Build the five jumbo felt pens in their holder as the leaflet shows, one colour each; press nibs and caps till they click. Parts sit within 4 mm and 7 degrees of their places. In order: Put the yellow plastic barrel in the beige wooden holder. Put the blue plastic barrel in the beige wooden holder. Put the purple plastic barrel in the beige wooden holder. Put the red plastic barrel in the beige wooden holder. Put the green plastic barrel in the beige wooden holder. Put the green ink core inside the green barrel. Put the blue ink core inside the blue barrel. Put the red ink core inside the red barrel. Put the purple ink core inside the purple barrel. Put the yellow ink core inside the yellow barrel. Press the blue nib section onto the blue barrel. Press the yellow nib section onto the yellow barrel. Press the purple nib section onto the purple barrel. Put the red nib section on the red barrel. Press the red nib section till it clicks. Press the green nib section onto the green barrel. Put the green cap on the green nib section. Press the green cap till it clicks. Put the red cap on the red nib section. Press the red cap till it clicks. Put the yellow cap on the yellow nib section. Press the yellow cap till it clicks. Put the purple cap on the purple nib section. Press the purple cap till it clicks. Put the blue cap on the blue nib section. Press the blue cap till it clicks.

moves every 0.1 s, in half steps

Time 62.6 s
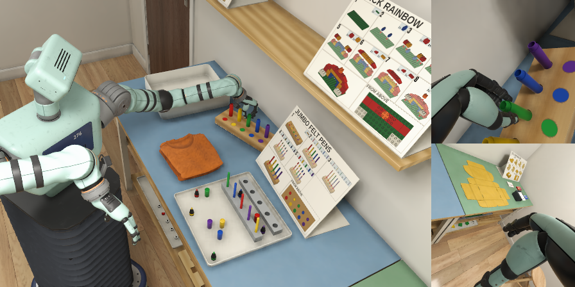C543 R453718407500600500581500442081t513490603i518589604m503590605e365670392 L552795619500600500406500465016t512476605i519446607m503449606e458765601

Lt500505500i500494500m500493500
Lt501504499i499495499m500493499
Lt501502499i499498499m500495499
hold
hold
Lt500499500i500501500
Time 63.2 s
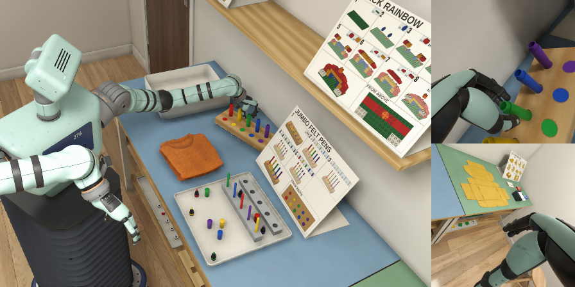C543 R453718407500600500581500442081t513490603i518589604m503590605e365670392 L552795619500600500406500465025t513479604i518442606m503442605e458765601

L497492499m500501500
L497480499
L496464497
L492446486
L489434467500502500500
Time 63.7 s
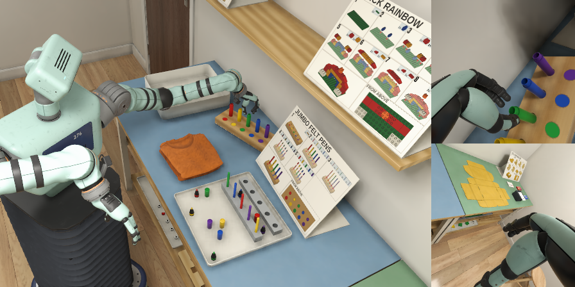C543 R453718407500600500581500442081t513490603i518589604m503590605e365670392 L551787617500600500406500465023t513478605i518443606m503443605e458763602

L482446439500508500500
L474464416500514500500
L470474405498514501500
L471478402498514501500e497516490
L472482401498514501500e502514487
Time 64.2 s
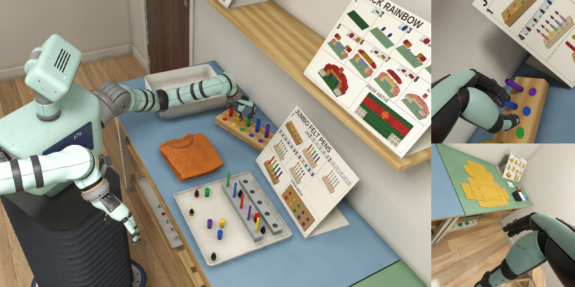C543 R453718407500600500581500442081t513490603i518589604m503590605e365670392 L544778593501600501403501477023t513478605i518443606m503443605e456766602

L472486401498514501500e503510489
L471490402498516501500e506508490
L471494402498516501500e509508488
L471496402498514501500e514508483
L470500400498514501500
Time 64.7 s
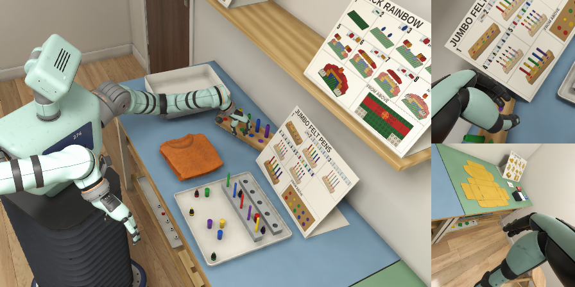C543 R453718407500600500581500442081t513490603i518589604m503590605e365670392 L537777566501600501401501490023t513478605i518443606m503443605e458768599

L470506400498514501500
L471510402498514501500
L471512402498514501500
L472516404498514501500e523518462
L476520411498514501500e519522460
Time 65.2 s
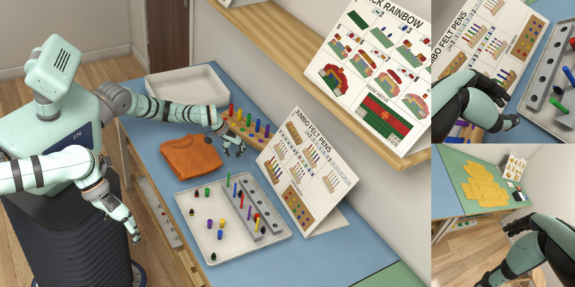C543 R453718407500600500581500442081t513490603i518589604m503590605e365670392 L530782539501600501400501503023t513478605i518443606m503443605e463771592

L478522423498514501500e515520464
L483524448
L489522472
L494512490
hold
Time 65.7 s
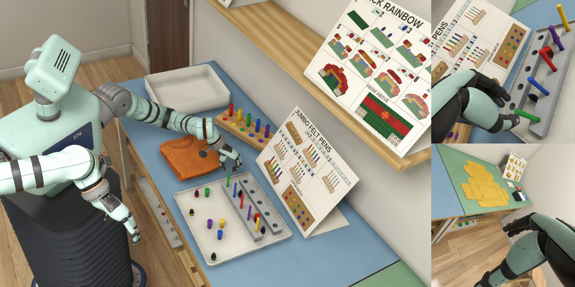C543 R453718407500600500581500442081t513490603i518589604m503590605e365670392 L527787529500600500400500507023t513478605i518443606m503443605e464775586

hold
hold
L500508500
L500518500
L500520500
L498518501
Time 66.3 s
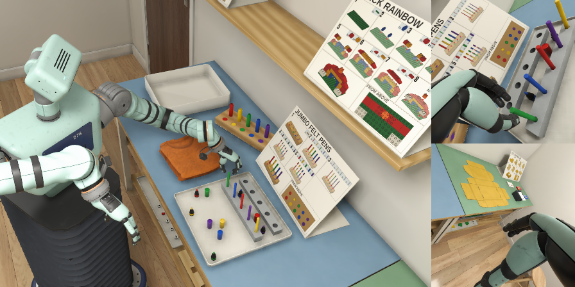C543 R453718407500600500581500442081t513490603i518589604m503590605e365670392 L527791529500600500400500508023t513478605i518443606m503443605e462777586

L498510501
hold
L497498499
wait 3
Lt500496500i501503500m500503500
hold
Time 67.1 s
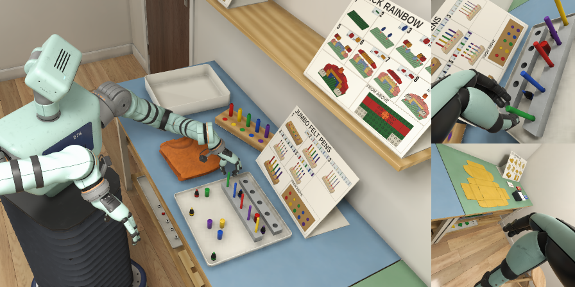C543 R453718407500600500581500442081t513490603i518589604m503590605e365670392 L527793529500600500400500508020t513477605i518444606m503444605e462777586

Lm500503500
Lt500496500i500503500m500503500
Lt500496500i500503500m500504500
Lt500496500i500504499
Lt501496500i500504499m500504499
Lt501495500i499504499m500505499
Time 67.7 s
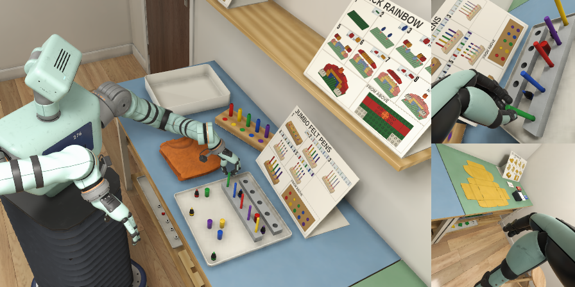C543 R453718407500600500581500442081t513490603i518589604m503590605e365670392 L527793529500600500400500508009t513471605i519449605m503449605e462777586

hold
Lt500498500i500503500m500504499
Lt500498500i500503500m501505498
Lt499497499i500503499m501505497
L498494501t499496498i500505498m501505497
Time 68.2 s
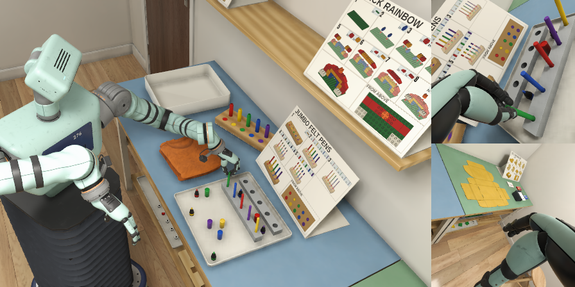C543 R453718407500600500581500442081t513490603i518589604m503590605e365670392 L527793529500600500400500508002t514469605i518453605m504455604e462777586

L498486501t498496499i499506498m500505497
L498476501t498494498m500505497
L497464499t498491497i499505498
L497456499
L498460501
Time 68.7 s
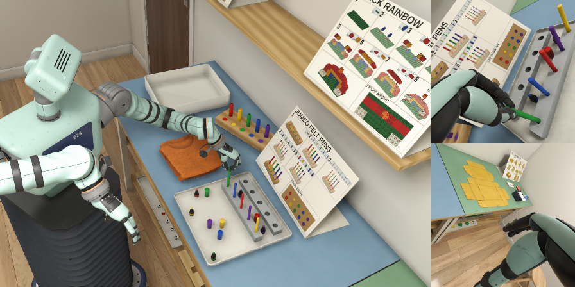C543 R453718407500600500581500442081t513490603i518589604m503590605e365670392 L527786529500600500400500508001t512469605i517456604m504456603e465775586

L498470501
L498482501t499496499
Lt499494499i500504499
hold
Lt499492498
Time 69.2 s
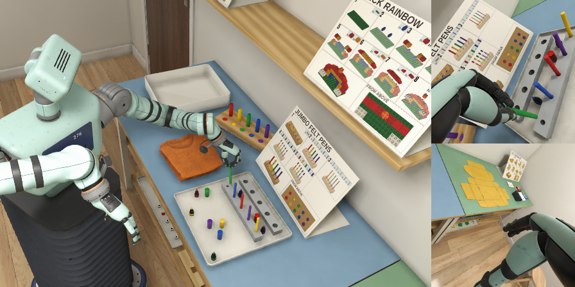C543 R453718407500600500581500442081t513490603i518589604m503590605e365670392 L527782530500600500400500508001t512470605i518456604m504456603e467773586

L498496501t500489497i500505498
L501490511i499506498
L506484527500496500500
L511476553499492503500
L519470576499490503500t499496498i499504498e490482528
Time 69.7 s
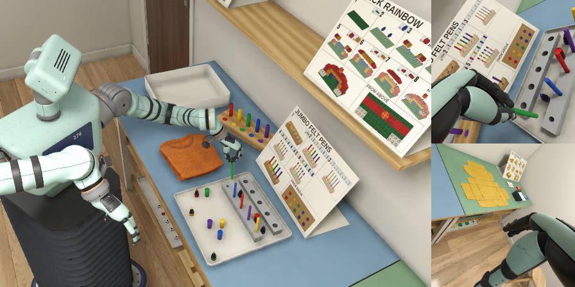C543 R453718407500600500581500442081t513490603i518589604m503590605e365670392 L529780536499600500400499505001t511469605i518457604m504456603e466771589

L522466589501488502500e489482529
L523464595501488502500e490478531
L524466597501488502500t501492497i500503499e492478527
L527466597501488502500t502488496e495478524
L527468597502486503500t502489497i500502500m500503499e498476522
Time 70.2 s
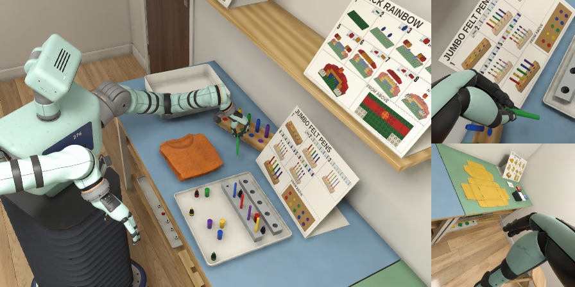C543 R453718407500600500581500442081t513490603i518589604m503590605e365670392 L537771562497600499400497494001t511470605i517457604m504456602e463765597

L525470598502484503500e503474517
L526472600502482503500e505476513
L526472600502484503500e509476511
L525472598501486502500e511474508
L525470598503486501500e515470506
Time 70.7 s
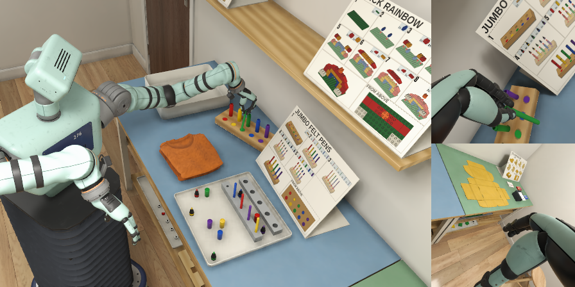C543 R453718407500600500581500442081t513490603i518589604m503590605e365670392 L544764590493600497402492479001t512469605i518456605m504456603e464758601

L525472598504486503500e519464505
L524474597502486503500e523462504
L522476586501484502500
L518484574503486501500
L512498555504492500500
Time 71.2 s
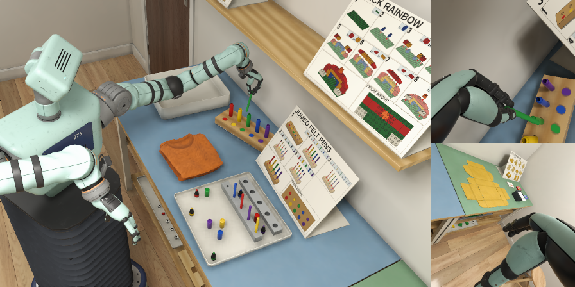C543 R453718407500600500581500442081t513490603i518589604m503590605e364670392 L551758615490599496406489467001t512469605i518456605m504456603e470747602

L507508533
L502506515
hold
hold
hold
